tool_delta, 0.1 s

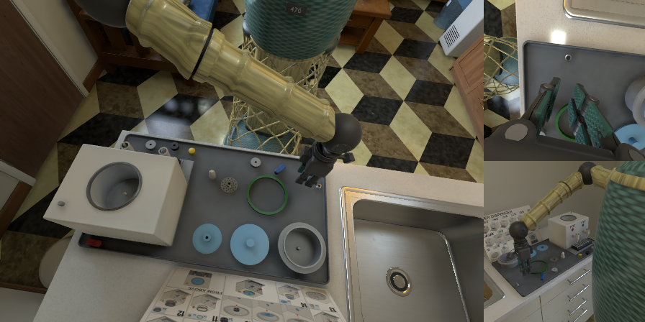R 235 631 286, -1 100 1, -31 0 -95, 26. Base. Camera 708, 5 88 46, 100 -6 0

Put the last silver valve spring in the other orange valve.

R534494511500501500500 B500500500
